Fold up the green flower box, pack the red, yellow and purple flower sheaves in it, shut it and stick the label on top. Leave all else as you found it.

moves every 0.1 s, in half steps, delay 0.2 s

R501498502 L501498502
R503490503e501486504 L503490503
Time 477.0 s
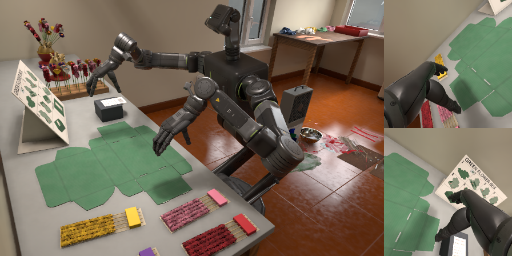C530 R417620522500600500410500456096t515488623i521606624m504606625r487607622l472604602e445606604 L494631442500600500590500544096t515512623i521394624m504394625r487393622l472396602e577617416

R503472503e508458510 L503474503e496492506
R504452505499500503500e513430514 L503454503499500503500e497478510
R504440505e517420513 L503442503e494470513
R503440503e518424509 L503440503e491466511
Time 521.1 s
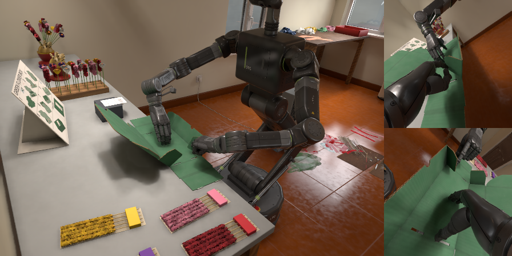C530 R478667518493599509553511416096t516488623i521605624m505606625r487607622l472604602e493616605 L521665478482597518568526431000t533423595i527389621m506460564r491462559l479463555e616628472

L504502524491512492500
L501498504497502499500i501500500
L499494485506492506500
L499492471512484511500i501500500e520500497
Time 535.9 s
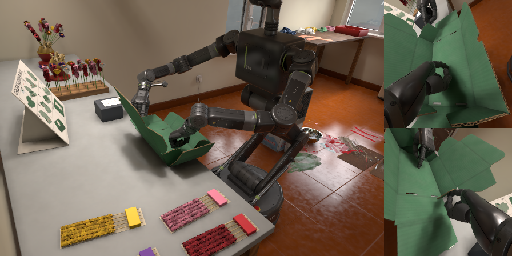C530 R453663545498595470495470405000t533578595i528609622m505541564r490538559l478538554e495624646 L502668489509599494581489442000t533422595i528390622m506460564r491462559l479463555e592618475

R519506439515500499500i502502499
R507512445513500500500
R498516452513500500500 Li499505501
R492516463511500501500i500501500
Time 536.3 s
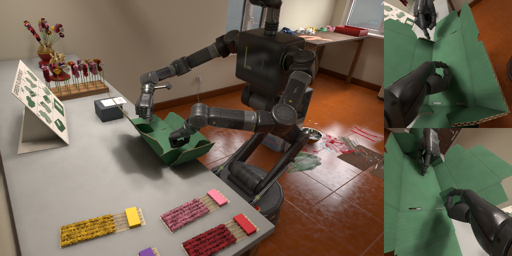C530 R459663534499597477496477403000t533578595i529609621m505541564r490538559l478538554e493624635 L502668489509599494581489442000t533422595i529389621m506460564r491462559l479463555e592618475

R492514475
R498500501500500500500 Li498506502
R507480533492500501500
R505468564484500501500i499500500e502498586 Li498507503
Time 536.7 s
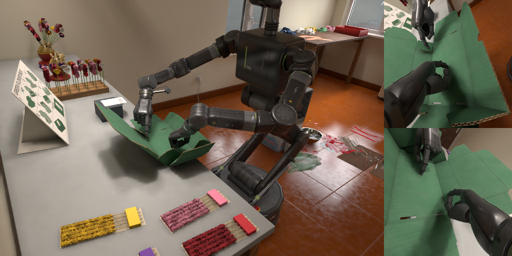C530 R458666528499599483496483402000t533578595i530610621m505541564r490538559l478538554e492623628 L502668489509599494581489442000t533422595i529389621m506460564r491462559l479463555e592618475

R494466582481500500500
R481472587485502499500
R469474589491504499500
R479482594494504500500
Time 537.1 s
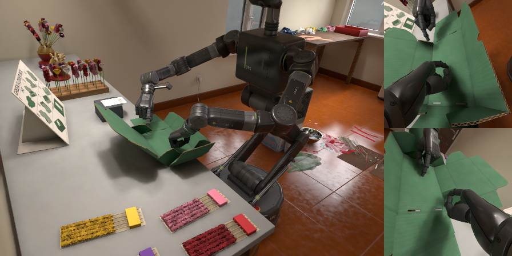C530 R458661539499596473496473404000t533578595i529610621m505541564r490538559l478538554e493622645 L502668489509599494581489442000t533422595i529390621m506460564r491462559l479463555e592618475

R506492604489500499500 Li499507503
R533508609481498500500
R548522610475500500500
R556534597471502501500e572492611 Li498506502
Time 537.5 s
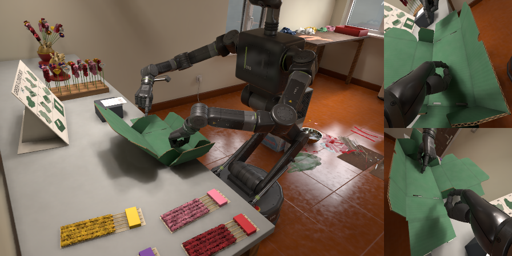C530 R456658558498594467495467406000t533578595i529610621m505541564r490538559l478538554e499620665 L502668489509599494581489442000t533422595i529390621m506460564r491462559l479463555e592618475

R562544582471504501500e578502592 Li498507502
R566554564471506501500e585524568
R579566545473504501500e600558544 Li499506502
R583570527477502500500
